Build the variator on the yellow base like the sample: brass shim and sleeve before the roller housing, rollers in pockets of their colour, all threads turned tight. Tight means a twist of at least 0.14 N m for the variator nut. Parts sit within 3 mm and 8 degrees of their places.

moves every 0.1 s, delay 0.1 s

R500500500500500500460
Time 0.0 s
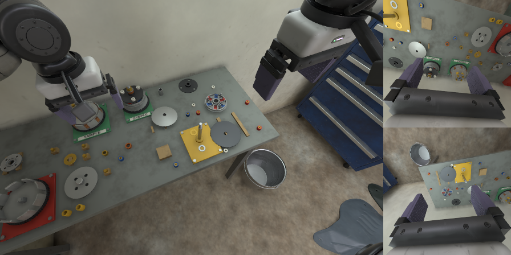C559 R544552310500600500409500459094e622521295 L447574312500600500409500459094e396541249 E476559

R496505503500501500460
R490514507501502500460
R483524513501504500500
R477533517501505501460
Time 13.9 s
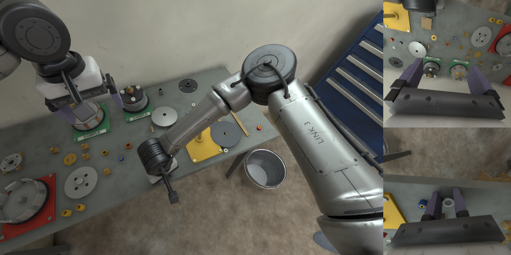C559 R478645293500600500421500438027e543560325 L447574312500600500409500459094e396541249 E476559

R500499500500500500510
R500499500500500500508
hold
hold
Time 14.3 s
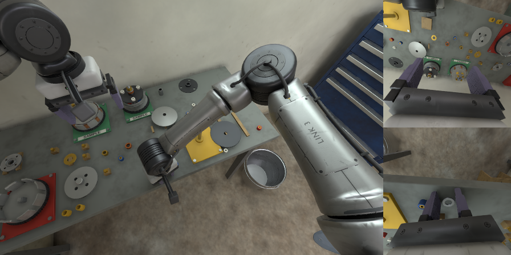C559 R478644293500600500421500438037e543560325 L447574312500600500409500459094e396541249 E476559

hold
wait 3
R500499500 L500499500
R500496500e499494500 L500496500e500495500
R500491500e499489500 L500490500e500490500
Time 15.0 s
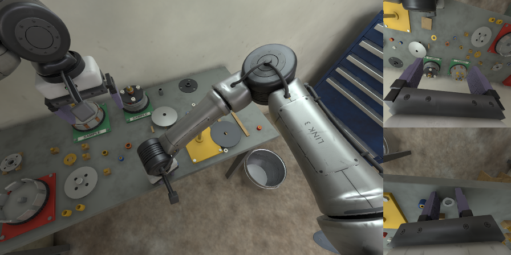C559 R478644293500600500421500438035e543560325 L447574312500600500409500459094e396541249 E476559

R500486501e500486500 L500486500e500486500
R500482500e500483500 L500482500e500483500
R500478500e500479500 L500478500e500479500
R500475500e501476500 L500474500e501476500
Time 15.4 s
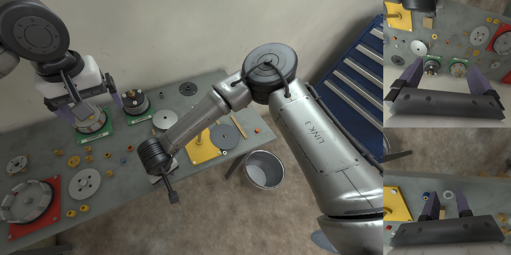C559 R479644289500600500421500439035e544561320 L448574308500600500408500460094e397542246 E476559

R500477500e501478500 L500477500e501478500
R500480500e500481500 L500480500e500481500
R500481500e500481500 L500481500e500481500
R500481500e500481500 L500481500e500481500
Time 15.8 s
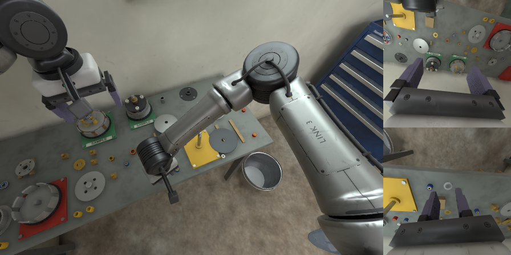C558 R478643290500600500421500438035e544560322 L447572309500600500409500459094e397542247 E476559

R500482500e500482500 L500482500e500482500
R500483500e500482500 L500483500e500482500
R500483500e500482500 L500483500e500482500
R500482500e500482500 L500482500e500482500
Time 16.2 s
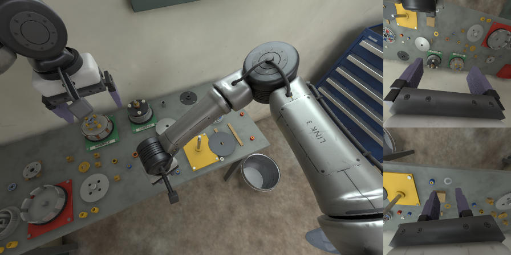C558 R475644289500600500421500438035e541561320 L445574308500600500409500459094e394543245 E476559

R500481500e500482500 L500481500e500482500
R500481500e500482500 L500481500e500482500
R500482500e500482500 L500482500e500482500
R500482500e500482500 L500482500e500482500
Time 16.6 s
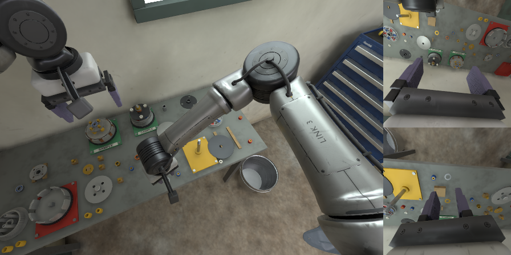C558 R475639285500600500421500439035e541557316 L444569304500600500408500460094e393538242 E476559

R500482500e500482500 L500482500e500482500
R500483500e500482500 L500483500e500482500
R500483500e500483500 L500483500e500482500
R500482500e500482500 L500482500e500482500
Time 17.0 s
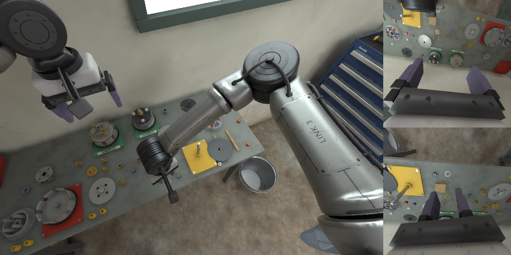C559 R476642288500600500422500438035e542559319 L445572307500600500409500459094e395541244 E476559

R500481500e500482500 L500481500e500482500
R500482500e500482500 L500482500e500482500
R500483500e500483500 L500483500e500482500
R500483500e499483500 L500483500e500483500
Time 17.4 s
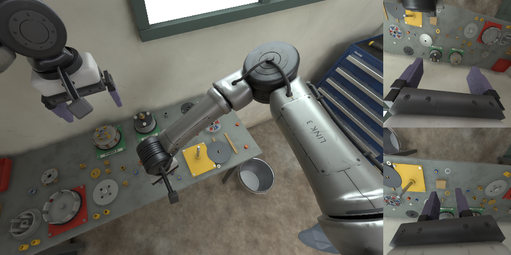C558 R474644291500600500422500438035e540561322 L443574310500600500409500459094e393543247 E476559

R500483500e500482500 L500483500e500483501
R500482500e499482500 L500482500e500482500
R500484500e499483500 L500484500e500482500
R500488500e499486500 L500488500e499485500
